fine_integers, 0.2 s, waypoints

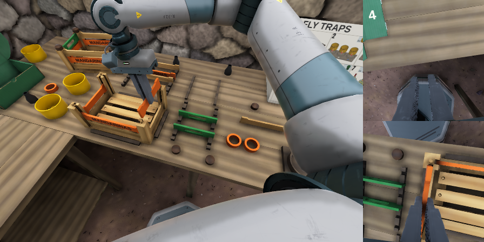R 514 -32 163, -12 -13 -98, 56 81 -17, 7. L 381 438 218, 0 0 -100, 82 -57 0, 18. Base. Head -18 54. Camera 124 -21 558, 55 -19 -81, -32 -95 0
51366,-3200,16302,-9068,-29229,2464,676,38122,43759,21775,27825,14529,35,1777,0,0,0,-3228,9484

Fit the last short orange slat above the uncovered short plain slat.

51349,-3161,15018,-9065,-29227,2467,0,38122,43730,21784,27838,14536,46,1777,-9,-1,1,-3224,9477
